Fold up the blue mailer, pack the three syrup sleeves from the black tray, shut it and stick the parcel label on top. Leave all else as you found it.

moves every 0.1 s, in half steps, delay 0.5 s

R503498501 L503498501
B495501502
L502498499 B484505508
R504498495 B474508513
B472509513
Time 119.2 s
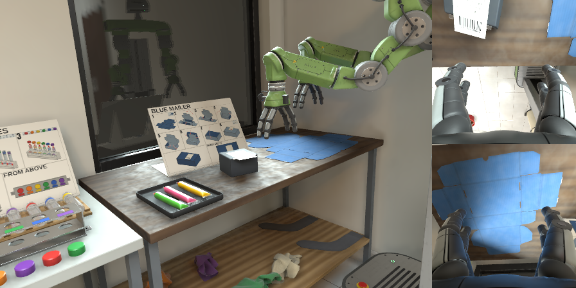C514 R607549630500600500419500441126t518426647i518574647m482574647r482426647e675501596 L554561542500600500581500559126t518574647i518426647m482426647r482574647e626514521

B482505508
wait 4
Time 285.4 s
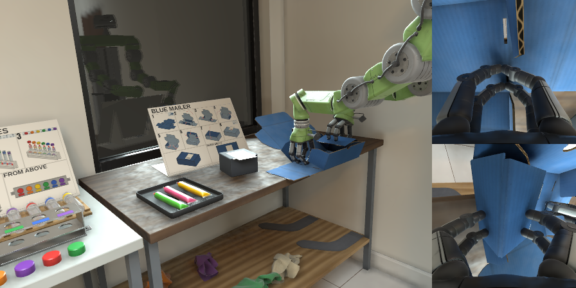C514 R628589596460588477434454441062t518463636i518542636m482537636r482464636e688525544 L584600570503600507415506448000t519501643i518490644m482496643r482508644e610525496

Ri500480498
Ri500480498m500489500r500502500 Lt501499501
Ri500480498m500490500r500503500
Ri500480498m500491501
Rm500492501r500504500 Lt499501501
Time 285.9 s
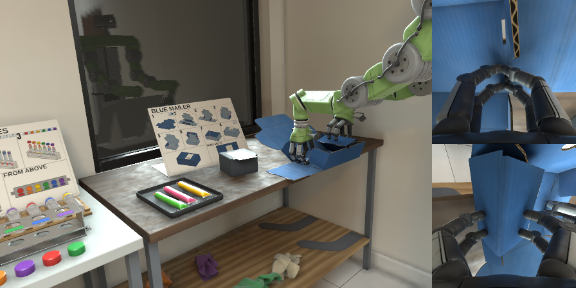C514 R628588596460588477434454441059t518463636i518539636m482533635r482462636e688525544 L584600570504600507414507449000t518501643i518490644m482495643r482507644e610525496

Ri500480498m500493501 L500520496t499502501
Rm500494501 L501526495t498503501
R511526496501500495500m500495501r500505499 L500532493t498504501
R522518499500506496500i500479497m500496501 L501536490t497504502
R531506501500508496500m500497501r500504500 L501536490t497504503
R532488507501506495500m500497500r500500501 L501536490t497503504
R527470510505502493500r500498501 Lt497500503
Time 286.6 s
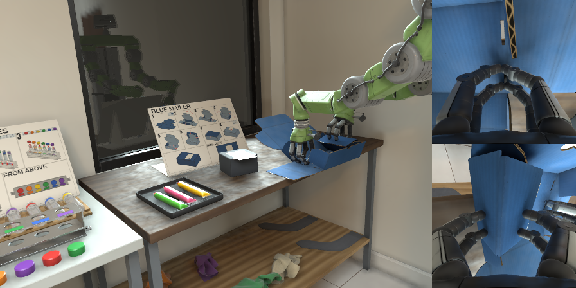C514 R628588597459588477434454441058t518463636i518538637m482532636r482462637e688525544 L584600570504600507414507449000t519501643i518489644m482495644r482507644e610524496

R516452512509500488500m500503499 Lt498499503
R506448506514500480500i500491497m500505499r500498500
R487452498518500476500i500506501m500505500
R473468485520502470500i500515502m500504500
R463480480519502468500i500517503
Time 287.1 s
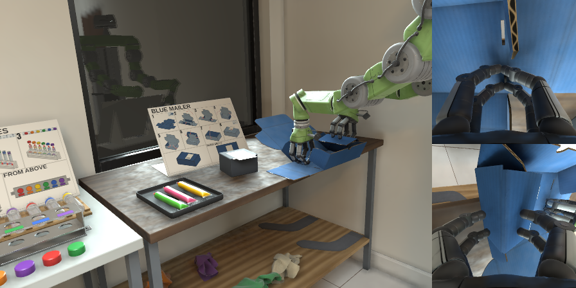C514 R633585597459589479430454445052t518463636i518531637m482531637r482466637e691525542 L584600570504600507414507449000t518501642i518489643m482494644r482506644e610524496

R453496474519502468500 L504538491
R436516465517502469500
R431540461513502474500i500503500
R450560473507502484500t500501500
R475574489503500494500
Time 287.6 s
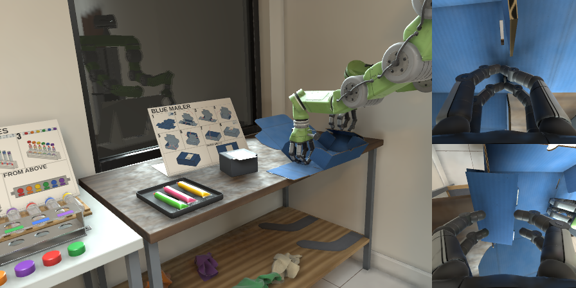C514 R632574596478597492422477441048t518463636i518527635m482536637r482464637e688521538 L584600570504600506414507449000t517499643i518488643m482494644r482506644e610524496

R495584499
R506592503t500494503r500496501
R511608503496500500500t500489506r500492504
R510626501t500485510r500488507 Lt502503500
R494512513497500499500t500487510i500498497m500498497r500489507 L494510513497500499500t505504500
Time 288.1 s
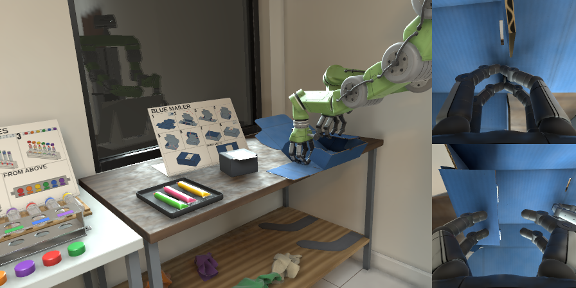C514 R619581589499600505419502442053t518468634i518536637m482536637r482465636e677520534 L584600570504600506414507449000t517499643i518488643m482494644r482506644e610524497

Rt500487509r500488506 Lt507506499
Rt499489506r500489504 Lt506504500
Rt499490505 Lt501500501
Lt497497502
Rt500492504 Lt492494502
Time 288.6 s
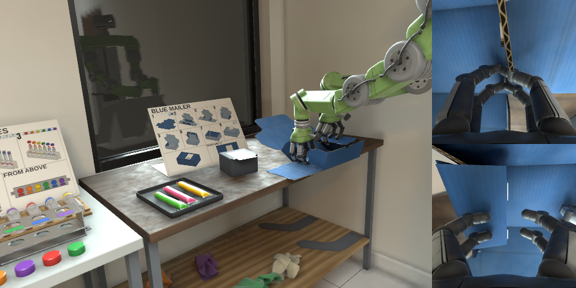C514 R618586589502600509419507442049t519471629i518536637m482536637r482471631e674522535 L584600569504600508414507449000t517500642i518488643m482494644r482506644e610524497

Rr500495502 L502512496t491492501
L502520499t490493500
R512520500r500496502 L503530501t493495499
R511506496494498506500r500497502 L504540500t497499499
R508490491491498508500t500494503r500499501 L503546498t501504499
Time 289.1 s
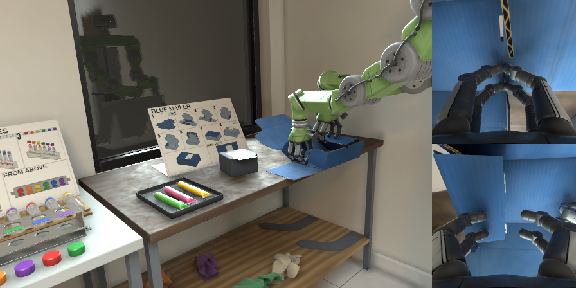C514 R616585591502599510419508442052t518466633i518534634m482534634r482464634e673521535 L583600571504600507414507449000t520502643i518491644m482494644r482506644e609524497

R504478491492500509500t500496502 Lt505509499
R499470494493500508500t500499501r500504498 Lt507511500
R496468493492500507500t500502500r500505498 L504542491t508511502
R496472493t500503499 Lt508508503
R497482495497500502500t500505498 Lt506499503
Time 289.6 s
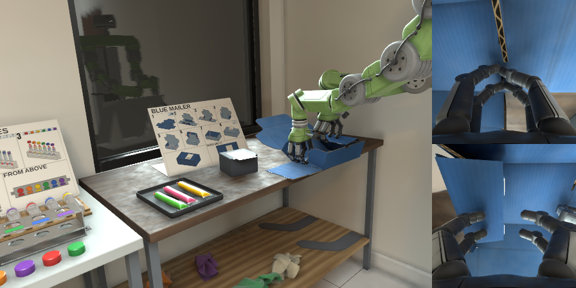C514 R617584589501600508419506441056t518462635i518534634m482534634r482460636e674521534 L583600571504600507414507449000t514498643i518487644m482494644r482506644e609523498

R497492499t500505498 Lt503495502
R498498501498500501500
Lm500508497
R498502501 Lm500513495
hold
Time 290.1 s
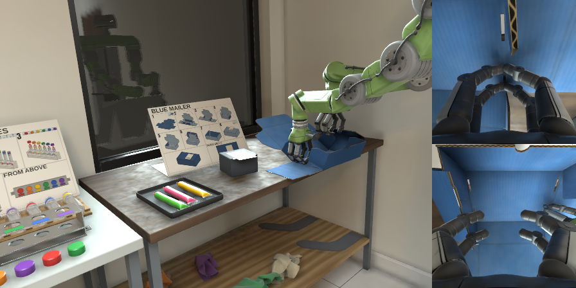C514 R618576587495600503419498441057t518461635i518534634m482534634r482465634e677519533 L583601572504600508415507449000t522505640i518493641m482495643r482506643e609523498

hold
Lm500507497
R500500500 Lm500506498
hold
R501500502
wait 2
R499534503499500498500
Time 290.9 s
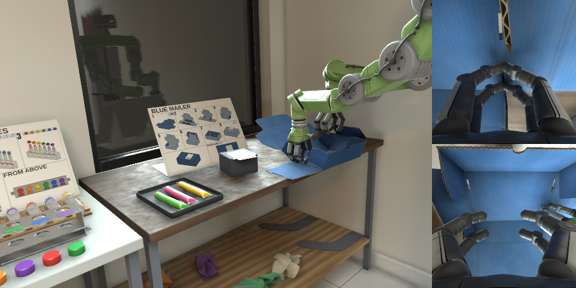C514 R617575586495600503419497441053t518466634i518534634m482534634r482465634e677518533 L582600572504600507414507449000t523501641i518491642m482494644r482505643e608523498

R500564507501502497500
R501580509500502496500
R499578510501504497500
R501580509501504497500
R501576509
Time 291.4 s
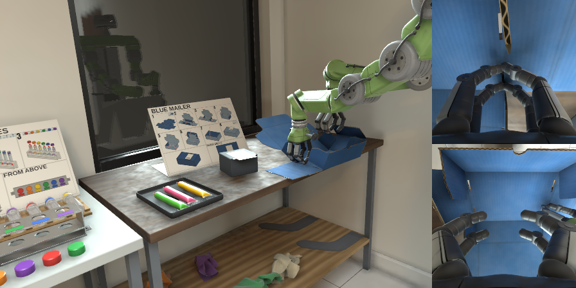C514 R617575586494600503419497441053t518466634i518534634m482534634r482465634e677518533 L582600572504600508414507449000t523501641i518491642m482494644r482505643e608523498

R501558506
R501538502 L507540484
R502528499 L508532486
R503528498 L506524487
R506530494 L506514490
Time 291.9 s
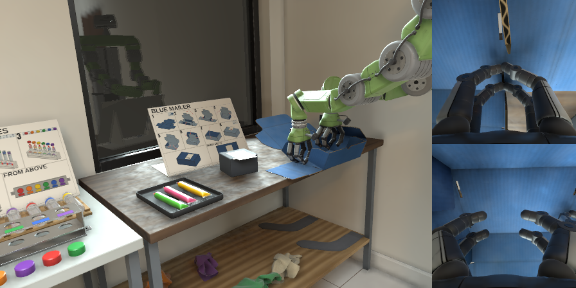C514 R618593588498600502418499443053t518466634i518534634m482534634r482465634e675523535 L582600572504600508414507449000t523501641i518491642m482494644r482505643e609523498

R509538492 L507508492
R509538492499500498500 L504506495m500505497
Rt500499503i500499503 Lt502497500
R508538491 Lt503497500
Rt500499504i500499504 Lt503497501m500506498
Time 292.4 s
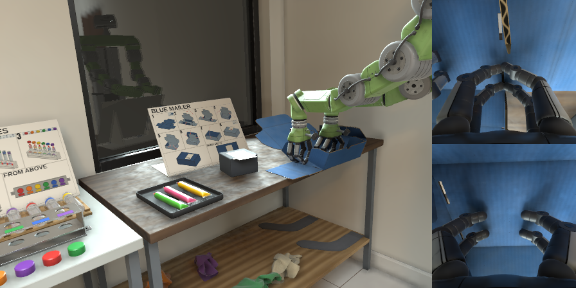C514 R618603589498600503418500443052t518466632i518535633m482534634r482466634e675526536 L582600572504600507414507449000t523501641i518491643m482494644r482506643e609523498

Ri500499504 Lt500510503i500492503m500490503r500511503
Rt500500504 Lt498517502i500487502m500487502r500513502
Ri500499504m500500501 Lt497513499i500487502r500513502
Rt500500504i500499505m500500502 Lt497513498i500487502m500488501r500513502
Lt498515499i500485502m500487501r500514502
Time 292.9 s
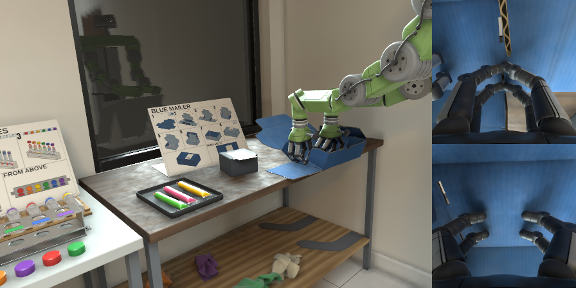C514 R618603589498600504418500443053t518465632i518535631m482534633r482465633e675526536 L583600571504600507414507449000t525501643i518490644m482494644r482506643e609523498

Rt500500504i500499505r500501501 Lt500521502i500483503r500516503
Rt500501504i500499505r500501501 Lt501515504i500482503r500518504
Rt500501505m500500501 Lt502507504i500481502r500518503
Lt504504505i500485500r500519502
Lt502500502i500507498r500505500
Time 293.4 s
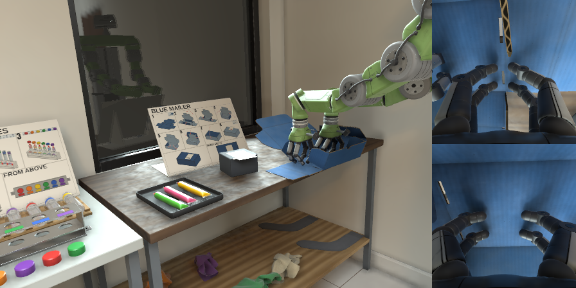C514 R618603589498600503418500443053t518465633i518535632m482534633r482465633e674526536 L583600571504600507414507449018t522515642i518481645m482479646r482516645e609523497

Lt502501502r500501500
Rr500500499 Lt502502501r500493499
Ri500499504 Lt502504501r500496499
L502514496t502506501i500502500r500497500
Rt500499504m500500499 L497496499500498500500t501508501r500499500
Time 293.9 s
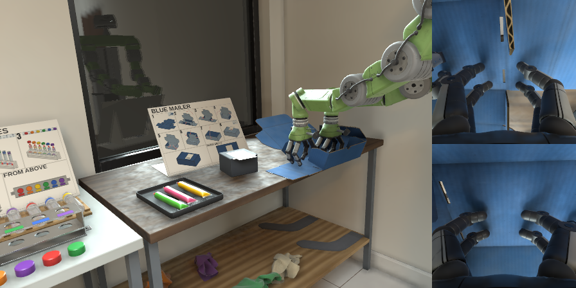C514 R618603589498600503418500443053t519466634i518535633m482534634r482466634e674525536 L583599572503600507414506449055t524528646i518457648m482471647r482534647e609523498

L494474506502494503500t500509501
Rt500499503 L490454515504494507500t498506500
L488448516502494508500t496498500
Rt500500503 L490450515501494509500t495495500
L492456514501496509500t496495500
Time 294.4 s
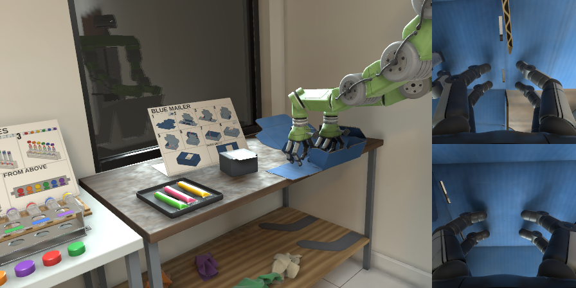C514 R618603589499600503418500443053t519466634i518535634m482534634r482466633e674525536 L583599572503600507414506449042t525528646i518470646m482471647r482529646e609523498

Ri500500504 L494472510500498504500t497497500
L497488506501498502500
Rt499501502 L498498504
hold
hold
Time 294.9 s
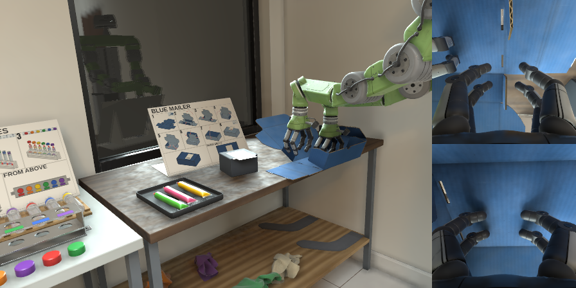C514 R618603589499600502418500443053t519465634i518534633m482534634r482466633e674525536 L580587574496600509417501445045t521532647i518470646m482471647r482529647e610521497

Rt500502502 L495498507497500499500
L491496512
Ri500501505 L492496509
hold
Rt500503502
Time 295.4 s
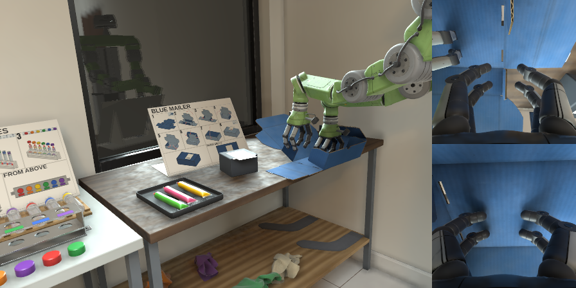C514 R618603589498600502418500443053t518465633i518534633m482534634r482466633e674525536 L580584575494599509417500444043t519530647i518470646m482471647r482529647e611520498

hold
Rr500499501 Lm500510500r500490500
Lm500514499r500487499
Rt500503501 Lm500514498r500487498
Rt500504501 Lm500514497r500486497
Lm500514497r500487497
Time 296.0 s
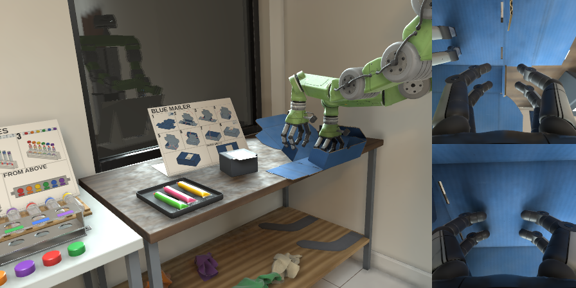C514 R618603589498600502418499443053t518466633i518534633m482534633r482466633e674525536 L578583576494599508417500444043t519530647i518470646m482471647r482529647e609518500

Rr500499501 Lm500513497r500488497
Lm500510497r500490497
Ri500502506 Lm500510496r500488496
Lm500514494r500488496
Rt500501501r500499502 Lm500515493r500487496
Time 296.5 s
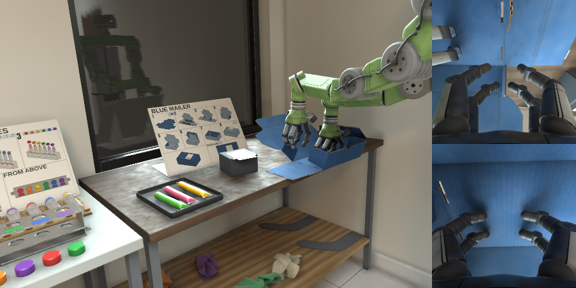C514 R618603589498600502418499443051t518467632i518534633m482534633r482466633e674525536 L578583576494599508417500444043t519530647i518470646m482487645r482513645e609518500

Lm500516492r500486494
Lm500516491r500484492
Rt500501500 Lr500483491
hold
Rt500501500i500503507
Rt500499500 L503502498497500499500
Ri500504507 L508502491
Rr500500503 L513504483496500498500
Rt500499500i500505507 L516506479496500498500
L516508479496500498500
Ri500506507 L514510480496500498500
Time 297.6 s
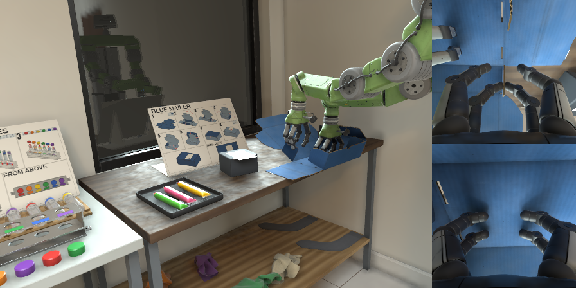C514 R618603589497600502418499443049t518468632i518533633m482534633r482465633e675526536 L578583576494599509417500444043t519530647i518470646m482494644r482507644e609518500

Rr500501503 L512512481494500497500
Rt500499501i500507507 L513514483
Rt500499501 L513516483496500498500
Rt500498502i500507508 L513518483495500496500
L512520484
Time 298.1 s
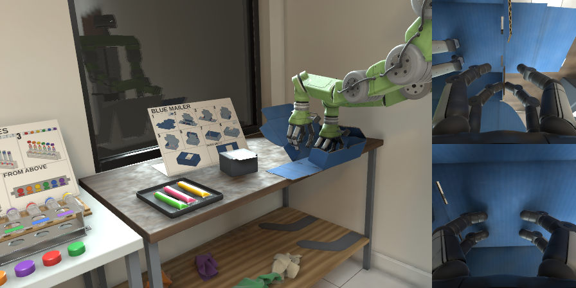C514 R618603589497600502418499443050t518468632i518533633m482534633r482465633e675526536 L582583572495600506417500444043t519530647i518470646m482494644r482507644e611521496

Ri500508507r500501503 L510522485495500496500
Rt500497502i500508507r500501503 L511524487
L507524489495500499500
Rt500496502i500509507 L507520492495500499500
Rt500496503 L502514496
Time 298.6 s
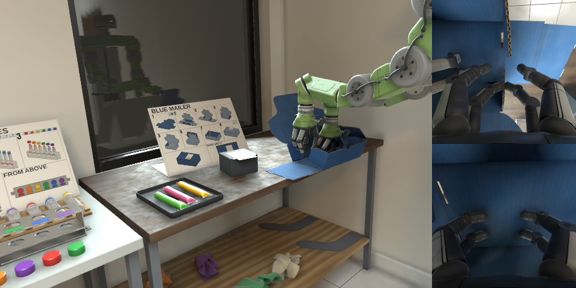C514 R618603589497600503418499443050t518467632i518534633m482534633r482465633e675526536 L585586567497600503417500444043t519530647i518470646m482494644r482507644e613523493

hold
Rt500495503i500510507
hold
Rt500495502
hold
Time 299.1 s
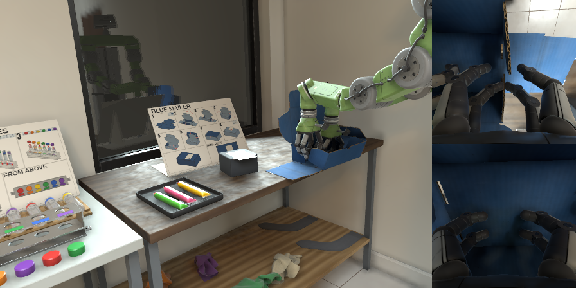C514 R618603589497600503418499443050t518467633i518533633m482534633r482465634e675526536 L588590563499600500417499444043t519530647i518470646m482494644r482507644e614525491

Rr500501502 Lt500483500i500509501m500510496r500488494
Ri500511507 Lt500480499i500513499m500514494r500484492
Rt500495501 Lt500479497i500513498m500515493r500484491
Lt500484496i500514497m500516492
Li500513497m500516491
Rt500497501i500512507 Li500512497r500484491
Rt500498501 Lt499496499i500512497m500516491
